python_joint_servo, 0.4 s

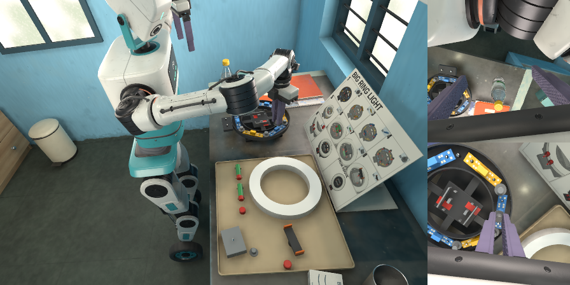R joints 105 16 -109 79 -72 79 26, 512 -67 108, -1 0 -100, 54 -84 0, 13. L joints 133 58 -69 132 -30 111 -69, 184 223 342, 0 0 -100, -35 94 0, 128. Torso joints 404. Base. Camera 294 -822 789, -4 70 -71, 99 -6 -11
right.servo_j([1.833, 0.279, -1.910, 1.378, -1.263, 1.376, 0.453])
right.gripper.move(0.013)
left.servo_j([2.320, 1.019, -1.198, 2.300, -0.531, 1.945, -1.201])
left.gripper.move(0.128)
torso.move(0.404)
base.move(0.000, 0.000, 0.000)

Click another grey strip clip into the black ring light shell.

right.servo_j([1.753, -0.094, -1.861, 0.907, -1.238, 1.446, 0.382])
right.gripper.move(0.000)
left.servo_j([2.320, 1.019, -1.198, 2.300, -0.531, 1.944, -1.201])
